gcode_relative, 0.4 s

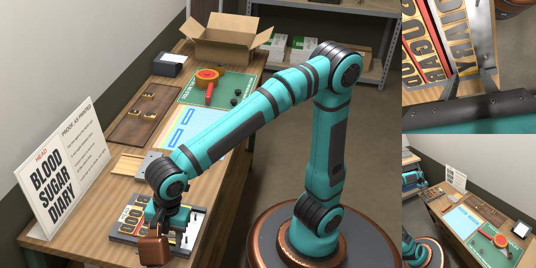R 617 247 36, 0 0 -100, -92 40 0, 48. Camera 662 1046 942, -13 -81 -57, -99 14 2

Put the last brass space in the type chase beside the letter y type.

G91 G1 X-1.8 Y-0.7 Z18.3 A0.0 B0.1 C3.0 S79.1
